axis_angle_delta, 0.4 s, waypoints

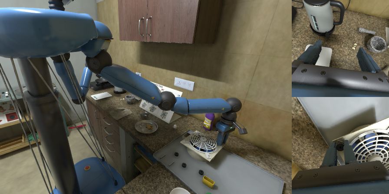R 445 -737 824, 0 0 -100, -91 41 0, 22. L 513 339 957, 70 -12 -71, -16 -99 0, 94. Base. Camera -283 -775 1326, 73 57 -39, 63 -78 3

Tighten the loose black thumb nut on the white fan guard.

right position: 0.0 0.0 0.0; rotation: 0.00 0.00 -1.00 51.3; gripper: 1.8
left position: 0.0 0.0 0.0
base: 0.0 0.0 0.0
